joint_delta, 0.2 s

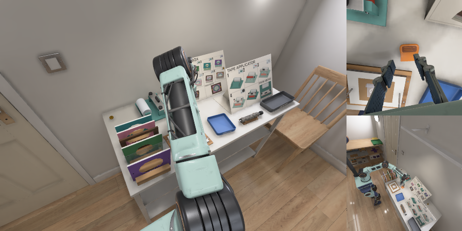R joints 15 63 -27 69 30 52 109, 573 -314 76, 1 -3 -100, 42 -91 3, 51. Torso joints 429. Base. Head -29 46. Camera -9 97 766, 61 -33 -72, -48 -88 0

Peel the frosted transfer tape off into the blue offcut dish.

R504415548630448445275490 B500500500
